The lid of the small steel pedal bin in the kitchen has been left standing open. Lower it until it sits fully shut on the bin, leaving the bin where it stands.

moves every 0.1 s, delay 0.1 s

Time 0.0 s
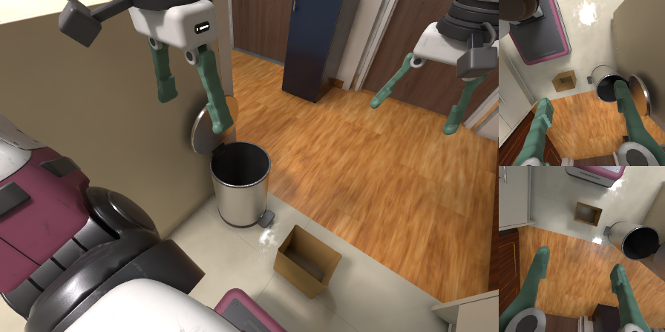C549 R573555327500600500422500563100e569519270 L483544314500600500422500563100e428493291

hold
L500500501
L500501504501497499500
L500501510503492498500
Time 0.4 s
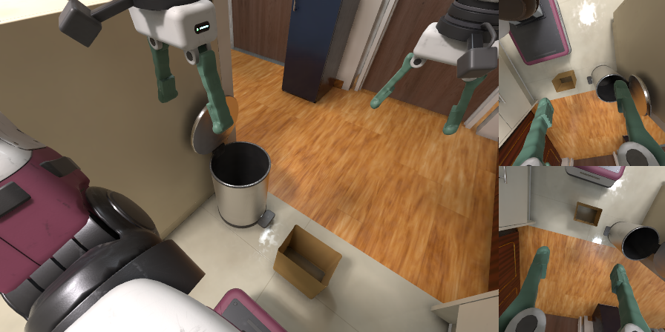C549 R573555327500600500422500563100e569519270 L483544315500600500422500562100e428493292

L501502518504487496500
L501503525506483494500
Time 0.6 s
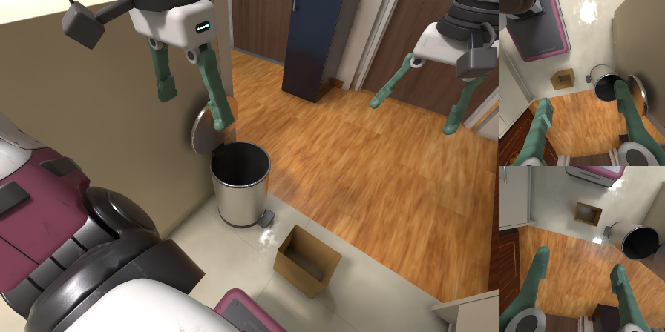C549 R572555327500600500422500563100e569519270 L483545318502600503417500556100e427494293

L501504531507478491500
L501505537507473489500
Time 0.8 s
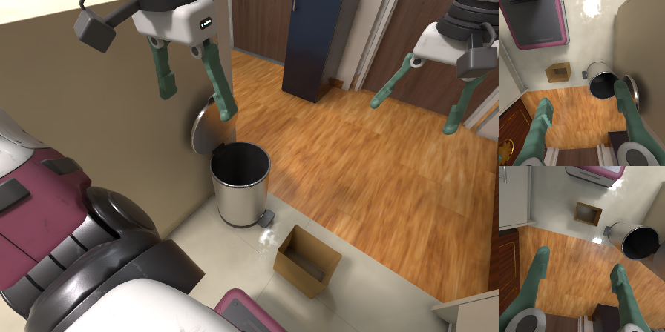C549 R573555327500600500422500563100e569519270 L484545324507599508410503544100e424498297

L502506543507469487500
L502507546507466485500
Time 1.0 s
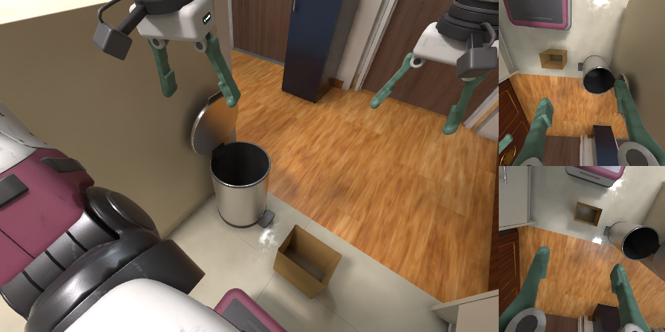C549 R572555327500600500422500563100e569519270 L484547335515597517402512517100e422503301

L501508549506463482500
L500509552504461480500
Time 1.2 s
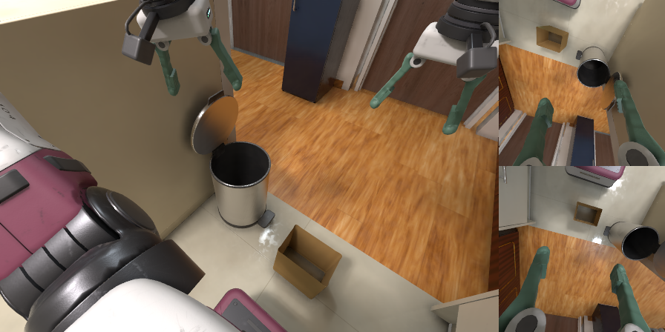C549 R573555327500600500422500563100e569519270 L484548343520595524402521497100e420509306

L499511553503460478500
L498512552501460477500
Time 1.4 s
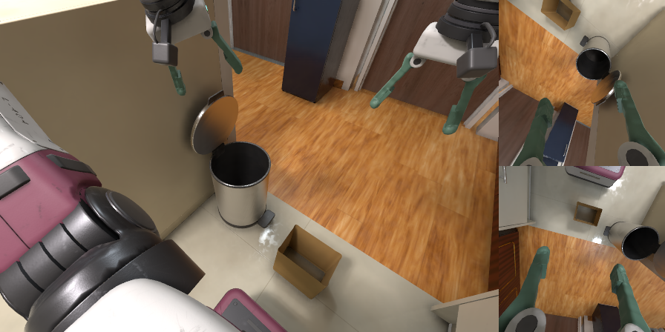C549 R572555327500600500422500563100e569519270 L484551355526591533412537470100e418516310

L498514550500461476500e496532517
Re502503501 L497516547499463477500e498534515
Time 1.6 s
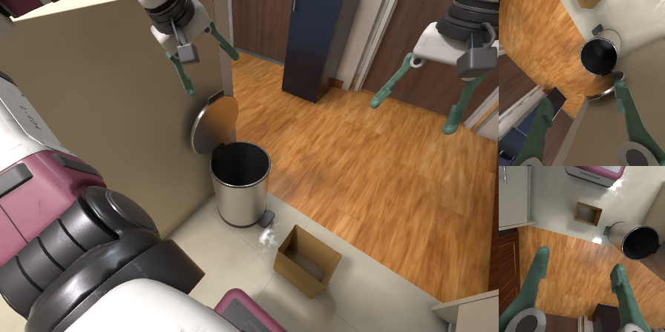C549 R572555327500600500422500563100e569518270 L484554366531586541433550446100e417523314

L496516544498465477500e499534514
L496517539498468478500
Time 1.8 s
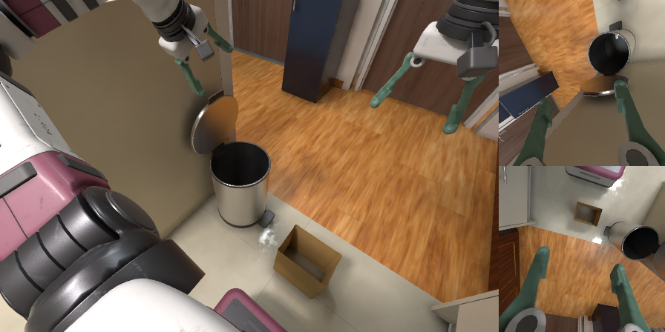C549 R573555327500600500422500563100e569519270 L483557376534581549460559430100e417531318

L496518533498472480500
L497516528498476482500
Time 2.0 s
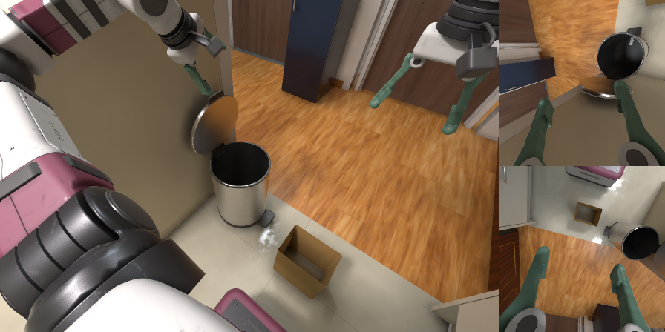C549 R572555327500600500422500563100e569519270 L482563385535575556493562422100e417537320

L497514523498480485500
L498512517498485489500
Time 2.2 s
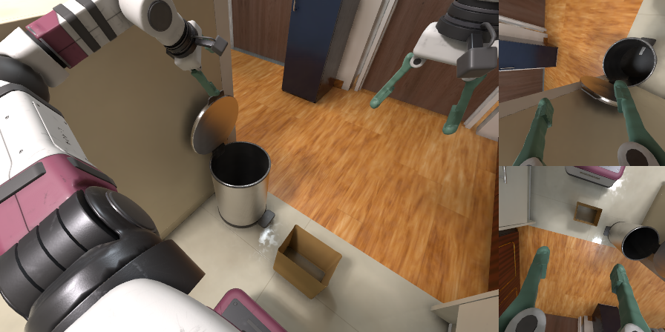C549 R573555327500600500422500563100e569519270 L481565390534573559509560421100e418541321

L498509511499489492500
L499505506499494495500
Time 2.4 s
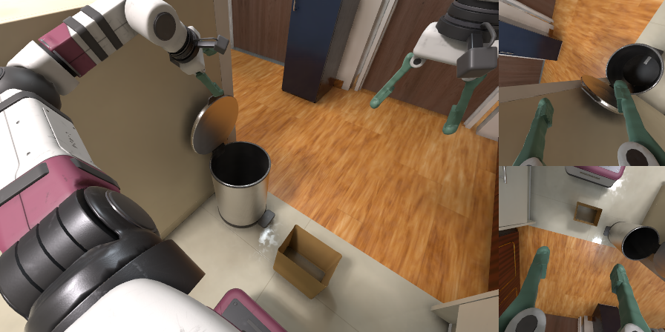C549 R573555327500600500422500563100e569518270 L481568394534571562524557422100e418544322

hold
hold
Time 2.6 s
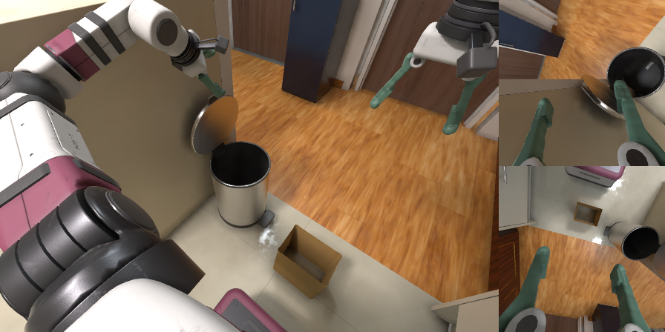C549 R573555327500600500422500563100e569518270 L480569394534571562526556422100e418545322

hold
hold
L499503504500495497460
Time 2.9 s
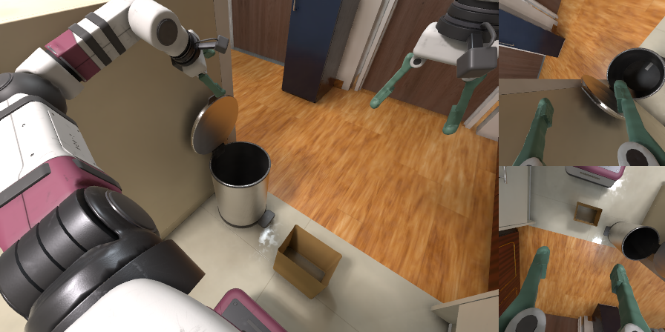C549 R573555327500600500422500563100e569518270 L480569394534571562526557422100e418545322

L499508509499491493460
L499511512498489491460
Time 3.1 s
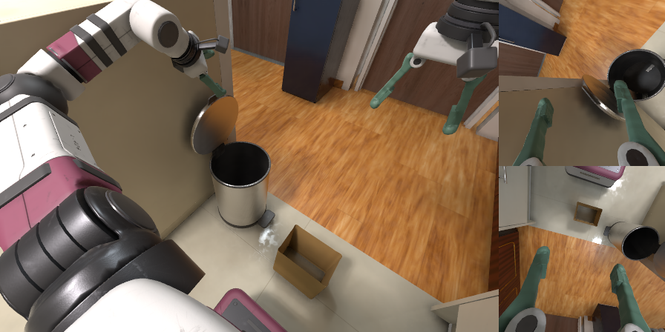C549 R573555327500600500422500563100e569518270 L480570396533569564534554423100e419547323

L498513512498487490500
L498513512498486489500
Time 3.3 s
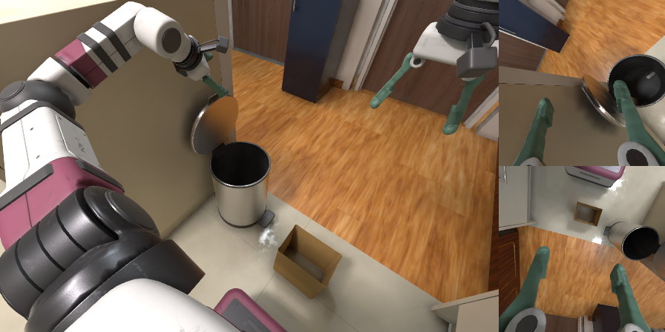C549 R573555327500600500422500563100e569518270 L480573399532568566545550426093e420550324

L498513512498487489460
L499514512498487489460
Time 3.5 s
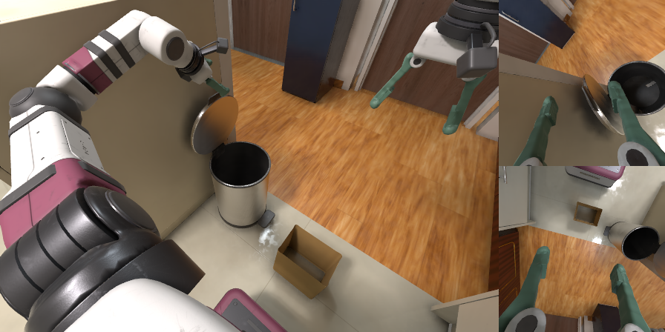C549 R573555327500600500422500563100e569518270 L479576402531567568557544431076e420553324

L499515511498487489460
L499513510498488490500
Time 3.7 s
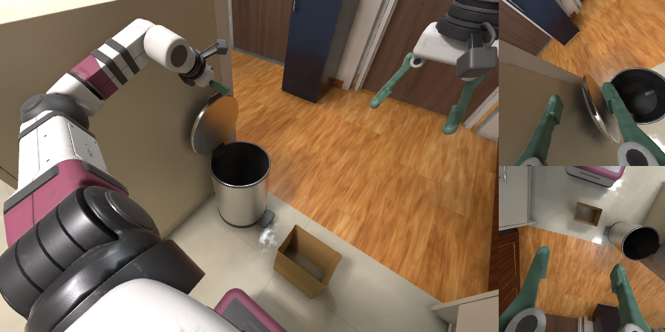C549 R573555327500600500422500563100e569518270 L479580404530565570567538436058e422556325

L499513508499490491500
L498516506500494495500
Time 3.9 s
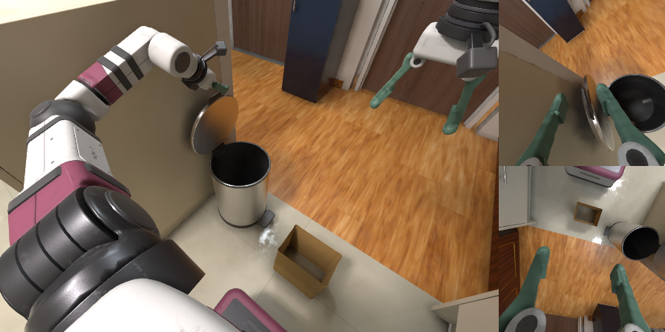C549 R573555327500600500422500563100e569518270 L479583406529563572575531442036e422559325

L495520504
L494521504500500500500
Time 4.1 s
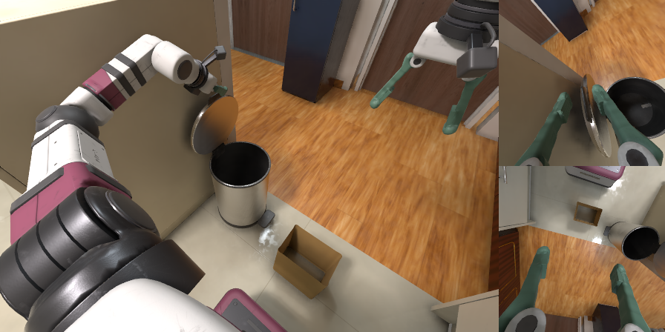C549 R573555327500600500422500563100e569518270 L478587407528563572576531443036e422562325

L495520503
L500515500501501500500
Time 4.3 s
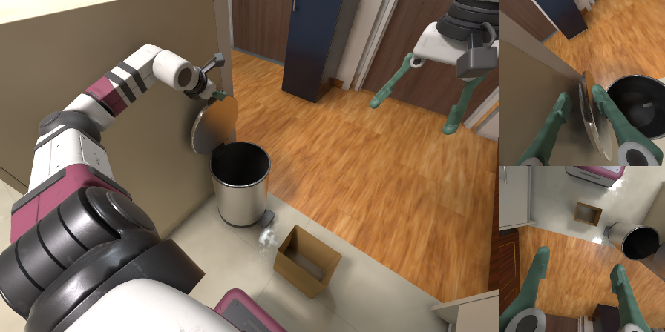C549 R572555327500600500422500563100e569518270 L477592408529564572576531443036e422564324

L505510496502502501500
L512508490504504502500
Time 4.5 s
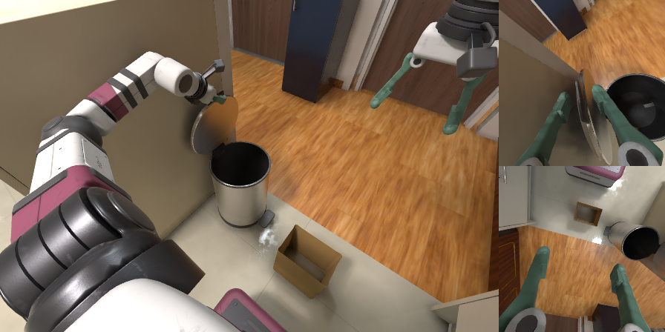C549 R573555327500600500422500563100e569518270 L478594407529563572575532442036e422566323

L520507486506506502500
L526509481508508503500
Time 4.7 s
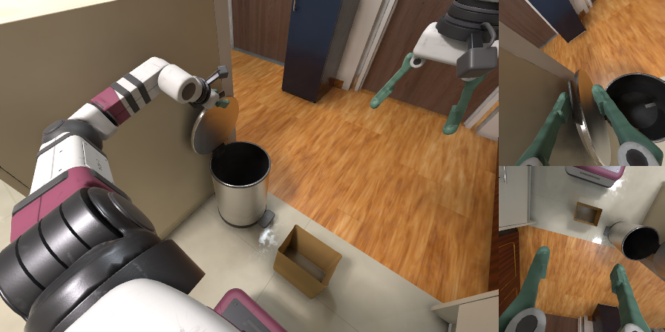C549 R573555327500600500422500563100e569518270 L482596404531560574572536440036e422568322

L531513477510510504500
L532517476510511505500
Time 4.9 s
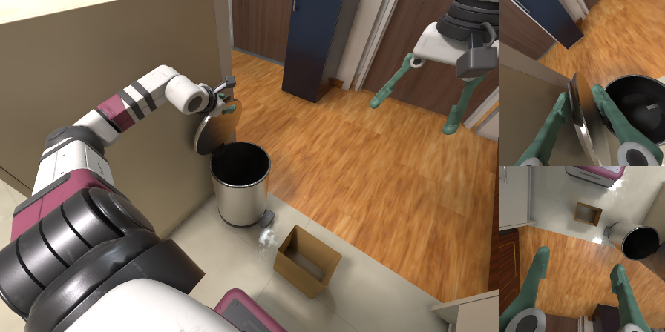C549 R573555327500600500422500563100e569518270 L489598399535555576566543438036e422572321

L531520477509511506506
L529522479508511506500
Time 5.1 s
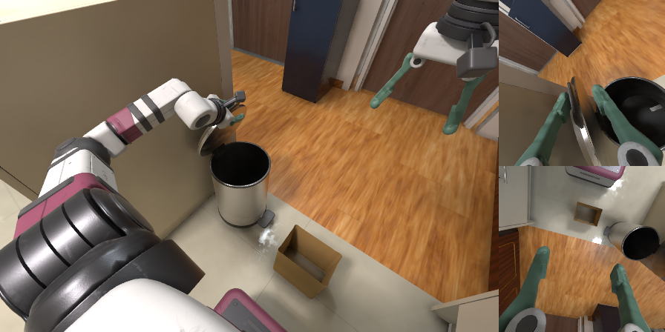C549 R573555327500600500422500563100e569518270 L496603394539551577559551437036e424579319

L528524481507512507513
L526526482506512507500
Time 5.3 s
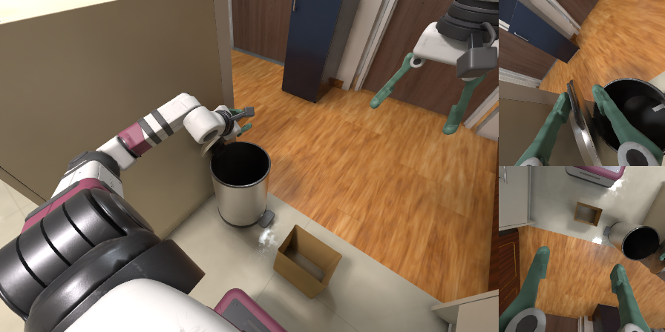C549 R573555327500600500422500563100e569518270 L502608390543549576550557435039e427586317

L524528483506512507516
L522530484506512508500
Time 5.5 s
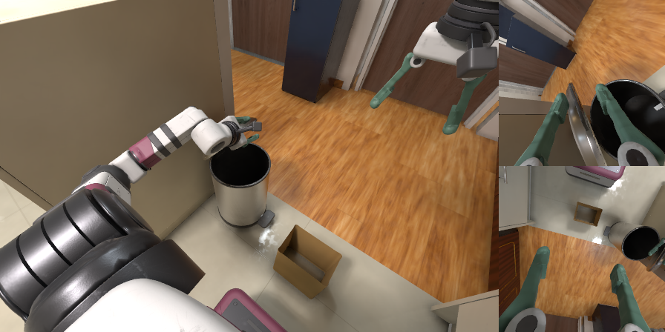C549 R573555327500600500422500563100e569518270 L507614386547547574541563434055e430593314

L521532486505512509505
L520534487504512509500
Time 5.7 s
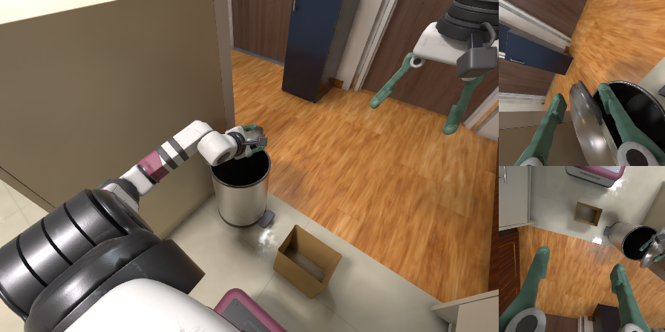C549 R573555327500600500422500563100e569518270 L512621383550548572530568434060e434600310

L518535488503512510500
L516537489503511510500
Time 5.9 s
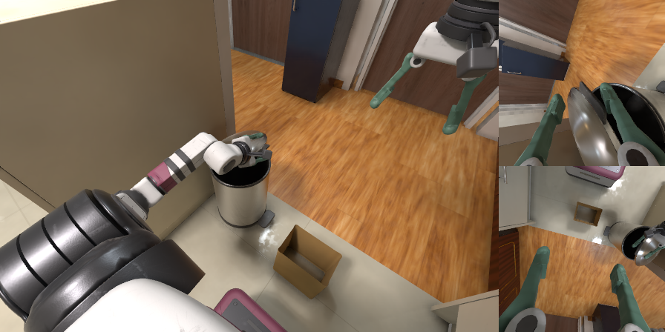C549 R573555327500600500422500563100e569518270 L516629381553550569519572433060e439605307

L515538490503511510500
L512535491502510510500
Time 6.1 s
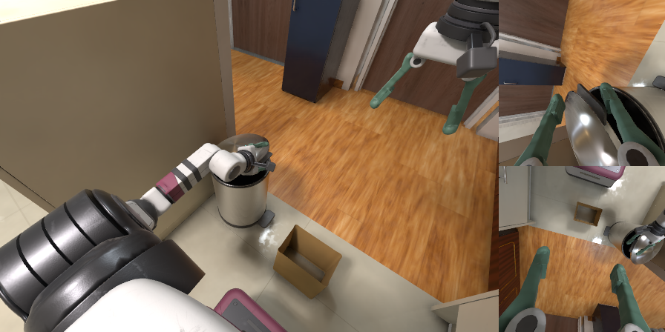C549 R573555327500600500422500563100e569518270 L519638378555552566508574434060e443609304

L508529493501508509500
L505523495500506507500
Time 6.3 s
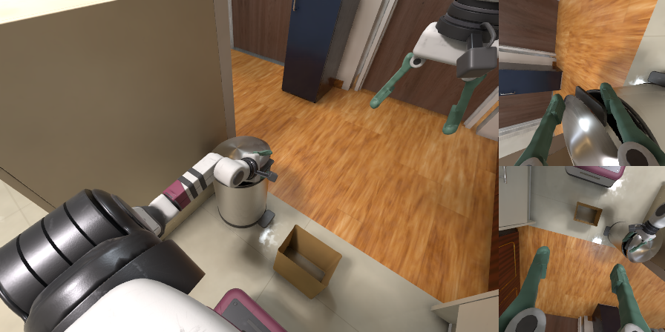C549 R573555327500600500422500563100e569518270 L521645377555555563499575434060e447611302

L504518497500504505500
L503513498500503504500
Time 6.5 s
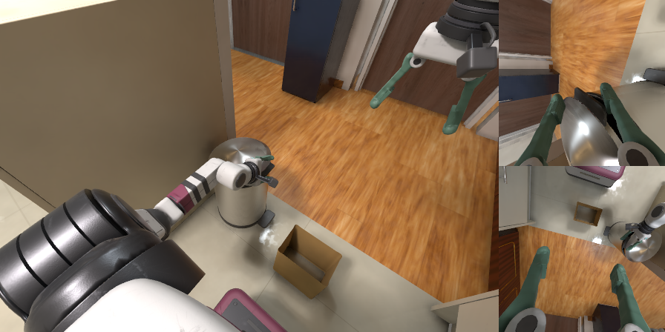C549 R572555327500600500422500563100e569518270 L522649376555557561494575434060e449612301

L502510499500503503500
L501507499500502502500
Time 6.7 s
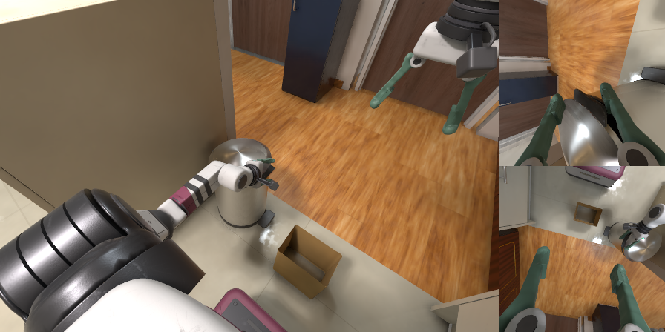C549 R573555327500600500422500563100e569518270 L523651376555559560491575435060e450612301

L500505500
L500504500501500502500
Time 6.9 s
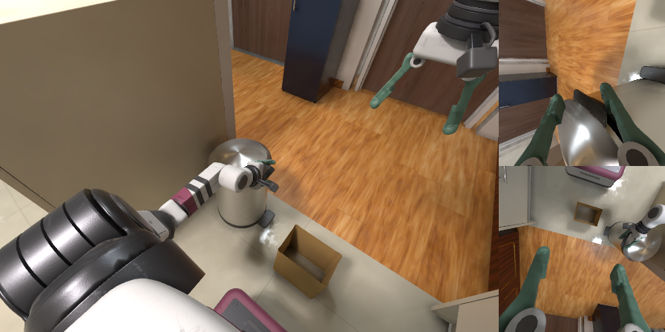C549 R573555327500600500422500563100e569518270 L523653376555559559490575435060e450612301

L500504500
L500503500501500501500
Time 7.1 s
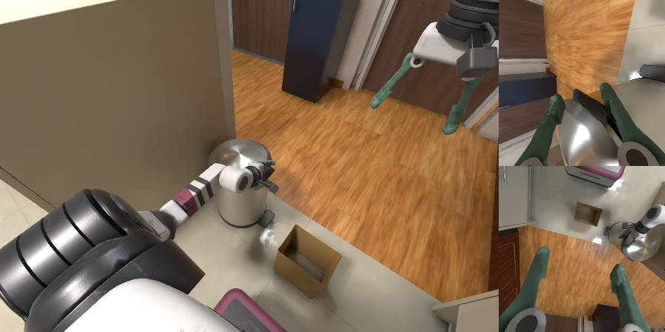C549 R573555327500600500422500563100e569518270 L523654376554559560489576436060e451613301

L500503500501500501500
L500504500501500502500
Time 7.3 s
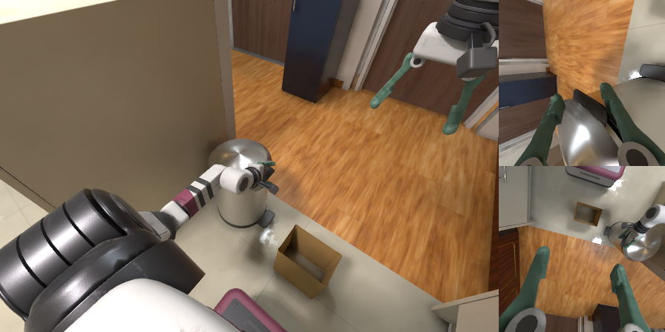C549 R573555327500600500422500563100e569518270 L523654376553559561488576436060e451613300

L500504500501500502500
L500503500501500501500
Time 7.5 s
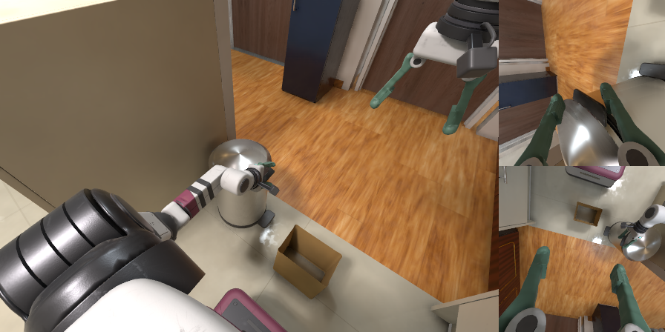C549 R573555327500600500422500563100e569518270 L523656376552560561487576437060e452613300

L500503500501500501500
L500504500501500502500
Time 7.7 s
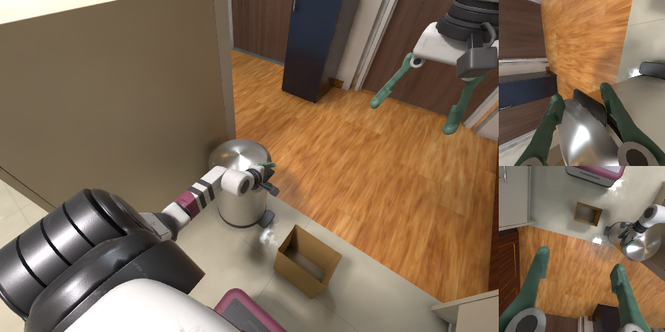C549 R573555327500600500422500563100e569518270 L523656376552559562486577437060e452613300

L500504500
hold
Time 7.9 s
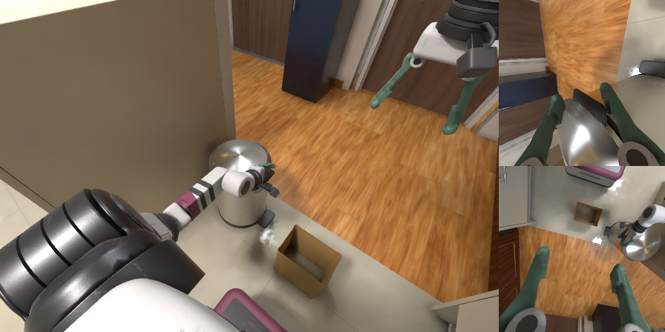C549 R573555327500600500422500563100e569518270 L523657376551560562485577438060e453613300

hold
hold
L500496492501500500520
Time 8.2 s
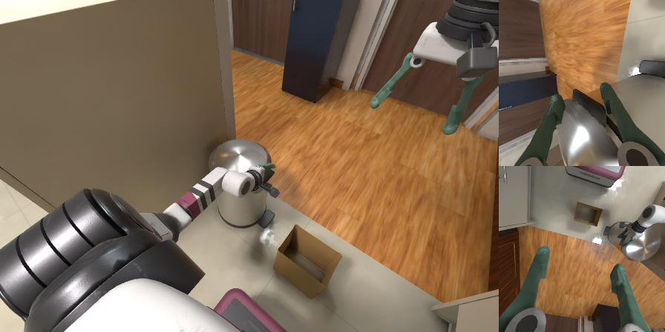C549 R573555327500600500422500563100e569518270 L523657376551560562485577438060e453613300

L499491485501500500540
L498485481
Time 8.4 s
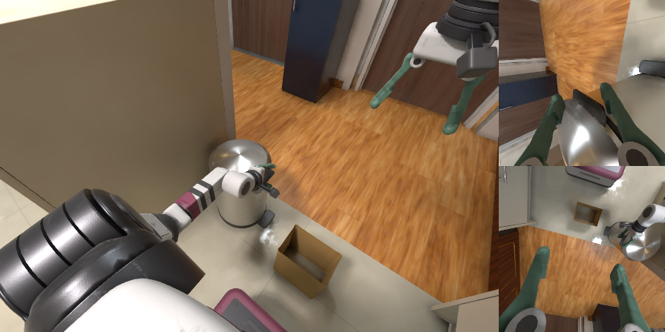C549 R573555327500600500422500563100e569518270 L523656373551559562485577439060e451614297

L499479481
L501468485
